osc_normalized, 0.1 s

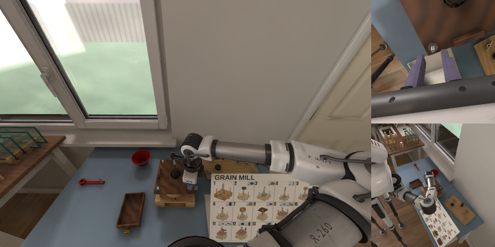R 544 47 193, 0 0 -100, 100 0 0, 29. Base. Camera 256 16 721, 79 15 -60, 18 -98 0

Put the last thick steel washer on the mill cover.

[0.017, -0.021, 0.140, 0.001, -0.003, -0.007, 0.48, 0.000, 0.000, 0.000]
